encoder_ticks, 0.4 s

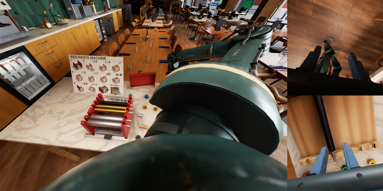R joints 57 108 -85 96 -87 71 -47, 208 -619 119, -17 -4 -99, -58 82 6, 33. L joints 103 105 -89 130 -83 102 -99, 262 422 261, 0 -1 -100, 82 -58 0, 61. Torso joints 492. Base. Head -55 46. Camera 75 -66 571, 40 -57 -72, -82 -57 0
2691,3276,1082,3142,1060,2859,1515,33,3221,3244,1032,3528,1102,3211,917,61,492,0,0,2048,1421,2572

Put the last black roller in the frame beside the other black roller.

2673,3291,1022,3078,1073,2764,1430,33,3221,3244,1032,3529,1102,3211,917,61,492,0,0,2048,1423,2572
